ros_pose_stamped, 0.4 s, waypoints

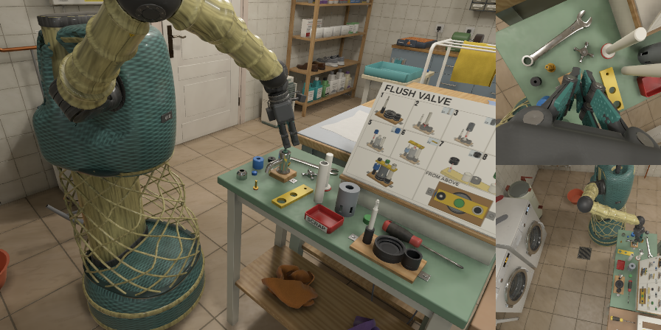R 630 76 135, 28 15 -95, 47 -88 0, 6. Camera 880 -894 587, -33 81 -48, 92 40 3
pose: {position: {x: 0.6299, y: 0.0763, z: 0.1351}, orientation: {x: -0.958, y: -0.239, z: -0.157, w: 0.040}}
gripper: {position: 0.0056}

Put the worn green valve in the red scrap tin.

pose: {position: {x: 0.6542, y: 0.0183, z: 0.1578}, orientation: {x: -0.964, y: -0.211, z: -0.158, w: 0.033}}
gripper: {position: 0.0004}
